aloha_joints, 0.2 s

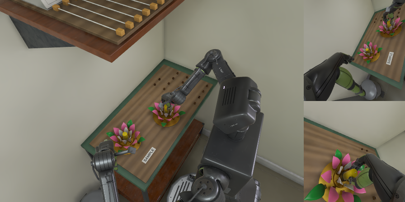R joints 87 61 -114 128 35 -85 116, 412 -293 114, 0 -2 -100, 79 -61 2, 22, tips 16 27 124, 24 65 126, 6 65 125, -10 42 55, -22 42 51. L joints 67 57 -46 113 84 -80 5, 461 202 310, 0 0 -100, -70 72 0, 96, tips 15 12 123, 21 -106 124, 4 -106 125, -13 -107 122, -28 -104 102. Torso joints 476. Base. Camera 97 469 1192, 30 -55 -78, -90 -43 -4
[1.165, 0.990, -0.798, 1.975, 1.471, -1.403, 0.081, 1.00, 0.015, 0.012, 0.123, 0.021, -0.106, 0.124, 0.004, -0.106, 0.125, -0.013, -0.107, 0.122, -0.028, -0.104, 0.102, 1.512, 1.064, -1.998, 2.232, 0.617, -1.490, 2.027, 0.23, 0.016, 0.027, 0.124, 0.024, 0.065, 0.126, 0.006, 0.065, 0.125, -0.010, 0.042, 0.055, -0.022, 0.042, 0.051, 0.476, 0.000, 0.000, 0.000]

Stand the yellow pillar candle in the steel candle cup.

[1.165, 0.990, -0.798, 1.975, 1.471, -1.403, 0.081, 1.00, 0.015, 0.012, 0.123, 0.021, -0.106, 0.124, 0.004, -0.106, 0.125, -0.013, -0.107, 0.122, -0.028, -0.104, 0.102, 1.499, 1.058, -2.000, 2.226, 0.605, -1.486, 2.035, 0.08, 0.016, 0.042, 0.120, 0.022, 0.056, 0.123, 0.006, 0.057, 0.123, -0.010, 0.042, 0.055, -0.022, 0.042, 0.051, 0.477, 0.000, 0.000, 0.000]
